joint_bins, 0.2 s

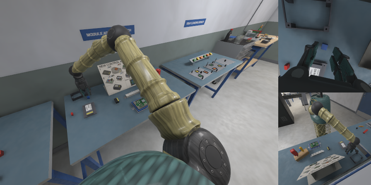R joints 116 14 32 73 -43 -55 46, 913 -144 921, 1 1 -100, -28 -96 -1, 46. Torso joints 659. Base. Head -43 42. Camera 111 -58 1514, 54 -51 -67, -68 -73 0

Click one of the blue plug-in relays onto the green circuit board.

127 128 128 127 128 129 128 105 128 128 128 128 128 128
